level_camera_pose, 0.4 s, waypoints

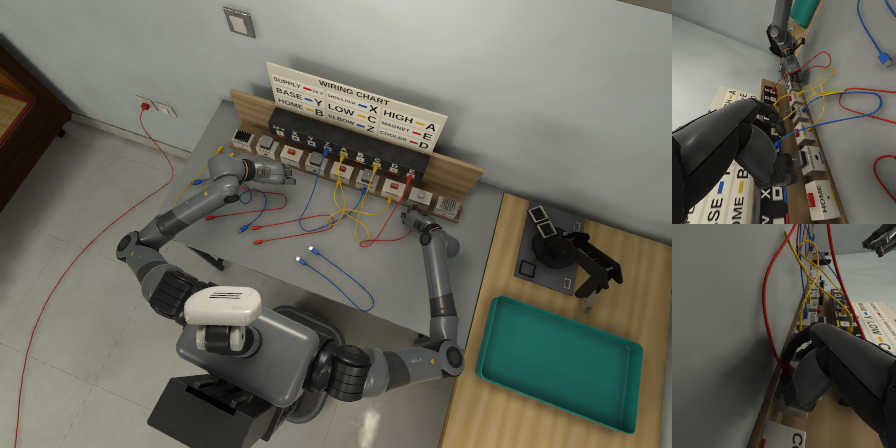R 284 1285 501, 25 66 71, -93 -4 36, 0, tips 16 33 107, 25 55 108, 6 45 64, -14 42 57. L -177 1102 561, 22 84 49, -97 15 18, 15, tips 18 -24 108, 26 -68 109, 6 -43 74, -13 -40 66. Base. Camera 2108, 0 94 34, 100 0 0
R571821375525566571407496536000t500500500i500500500m500500500r500500500 L456776390522584549403515518015t500500500i500500500m500500500r500500500 B500500500

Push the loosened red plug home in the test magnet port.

R570820374519583553414488550000t505515492i499486492r500499500 L456776390522584550403515518016t500501500 B500500501
